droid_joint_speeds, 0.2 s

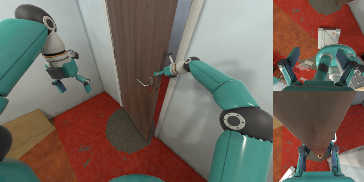R joints -4 32 61 16 44 -45, 711 -155 1131, 67 47 -57, 56 -83 -1, 40. L joints -15 17 53 -21 113 7, 439 253 1198, 0 0 -100, 0 -100 0, 96. Torso joints 467. Camera 146 -1 1452, 76 0 -65, 0 -100 0

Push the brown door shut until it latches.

[0.29, 0.46, -0.98, 0.27, 0.69, -0.37, 0.69, -0.01, 0.00, 0.00, 0.00, 0.00, 0.01, 0.00, 0.000]
